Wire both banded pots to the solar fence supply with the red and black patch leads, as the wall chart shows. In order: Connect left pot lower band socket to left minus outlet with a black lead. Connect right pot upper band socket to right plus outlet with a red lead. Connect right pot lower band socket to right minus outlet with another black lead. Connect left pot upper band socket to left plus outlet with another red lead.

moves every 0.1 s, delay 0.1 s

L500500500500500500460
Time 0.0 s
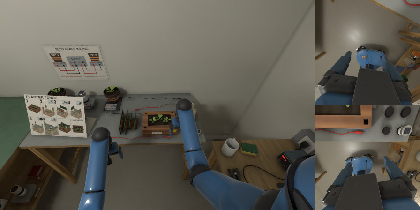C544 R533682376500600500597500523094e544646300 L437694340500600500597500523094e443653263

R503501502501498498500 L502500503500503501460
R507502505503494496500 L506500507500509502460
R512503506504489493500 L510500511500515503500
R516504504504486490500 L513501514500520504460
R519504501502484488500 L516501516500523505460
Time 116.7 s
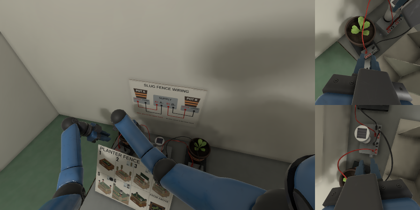C544 R475673368532593516511514401020e509635300 L427678367553582523538501407020e426641280

R509446524509483511540 L490458502502492504540
R529461524505477509500 L490462513504488503500
R546479523501471507500 L491469524506486502500
R552493520499470505500 L491477530506486501500
R550500516500472503500 L491482531506486501500
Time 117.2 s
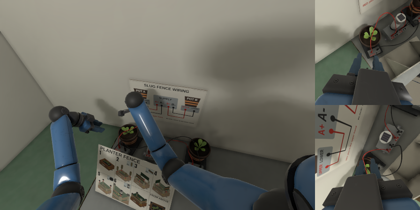C544 R488653380504594533546528415031e524640304 L421658374542582538556510418050e425639284

R539503510501477501500 L493487525505489500500
R527502504501484501500 L494490518504492500500
R514500501501492500500 L496495509503496500500
hold
R500500499500500500500
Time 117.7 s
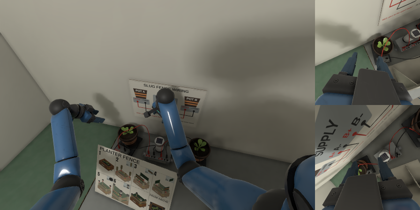C544 R504654384491594533569530434060e532643303 L418653384535579550567516428060e424637286

hold
hold
hold
hold
hold
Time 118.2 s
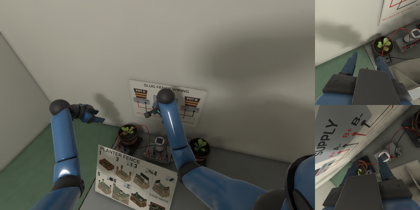C544 R504654384491594533569530434060e533643302 L418653384535579550567516428060e424637286

L499499499
hold
hold
hold
hold
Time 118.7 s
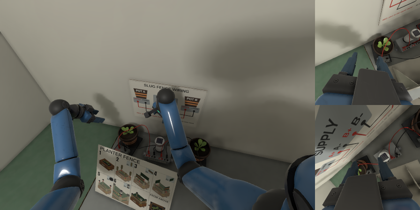C544 R504654384491594533569530434060e533643303 L418653384535579550567516428060e424637286

hold
hold
hold
hold
hold
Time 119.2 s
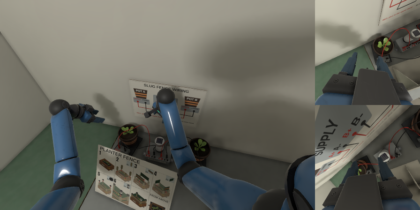C544 R504654384491594533569530434060e533643303 L418653384535579550567516428060e424637286

done
